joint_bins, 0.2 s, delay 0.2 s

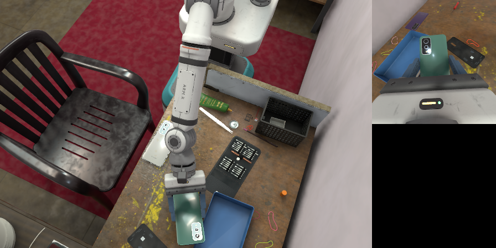R joints -12 53 80 -71 -16 -120, 842 228 84, 70 42 -58, 50 -86 -1, 75. Torso joints 409. Camera 974 274 984, -39 -17 -90, -41 91 1

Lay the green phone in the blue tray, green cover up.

111 139 100 168 178 117 152 128
